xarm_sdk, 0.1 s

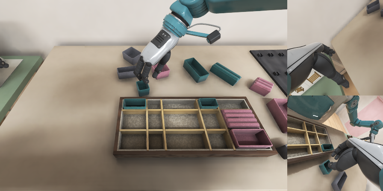R 491 -21 97, 4 12 -99, -60 79 7, 21, tips 15 29 125, 21 64 125, 4 64 125. L 456 427 126, 0 0 -100, -100 0 0, 96, tips 15 12 123, 21 -106 124, 4 -106 125. Base. Head 0 54. Camera 204 0 393, 59 0 -81, 0 -100 0
right.set_servo_cartesian([491.0, -20.6, 96.8, 175.7, 6.1, -143.2])
right.set_gripper_position(185)
right.move_thumb(15.1, 28.5, 124.6)
right.move_index(21.2, 64.4, 125.1)
right.move_middle(3.9, 64.5, 125.4)
left.set_servo_cartesian([455.9, 426.7, 125.8, 180.0, 0.1, -90.1])
left.set_gripper_position(850)
left.move_thumb(15.2, 12.0, 123.1)
left.move_index(21.2, -105.7, 124.2)
left.move_middle(4.1, -106.2, 125.3)
base.move(0.0, 0.0, 0.0)
head.move(0.0, 53.9)

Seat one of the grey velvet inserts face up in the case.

right.set_servo_cartesian([523.9, 23.0, 96.2, 175.8, 4.3, -152.2])
right.set_gripper_position(184)
right.move_thumb(15.2, 28.5, 123.7)
right.move_index(21.2, 64.0, 125.2)
right.move_middle(3.9, 64.1, 125.4)
left.set_servo_cartesian([455.9, 426.8, 125.6, 180.0, 0.0, -90.1])
left.move_thumb(15.1, 12.0, 123.1)
base.move(0.0, -0.2, 0.0)
